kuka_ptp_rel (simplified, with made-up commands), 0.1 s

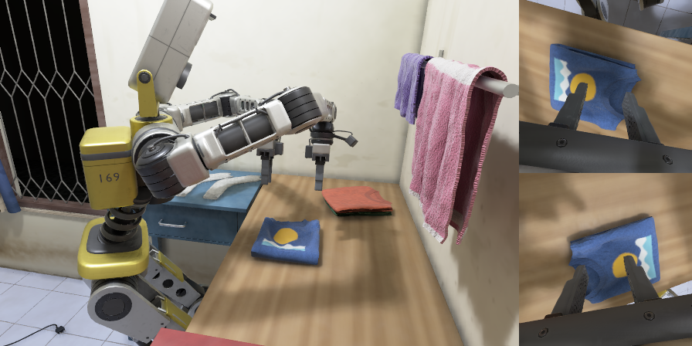R joints 114 8 -118 71 -61 92 83, 483 -78 166, -13 -22 -97, -48 -84 26, 46. L joints 95 26 -85 109 -75 84 -126, 352 7 167, -12 -22 -97, 48 84 -25, 45. Torso joints 319. Base. Camera 14 -921 563, 30 88 -36, 95 -32 1

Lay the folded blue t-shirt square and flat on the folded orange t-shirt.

R: PTP_REL {A1 -0.12, A2 0.60, A3 -0.06, A4 0.87, A5 -0.25, A6 -0.73, A7 0.25}
L: PTP_REL {A1 -0.11, A2 0.05, A3 -0.43, A4 0.39, A5 -0.36, A6 -0.58, A7 2.00}
SET_torso({t1 3.1})
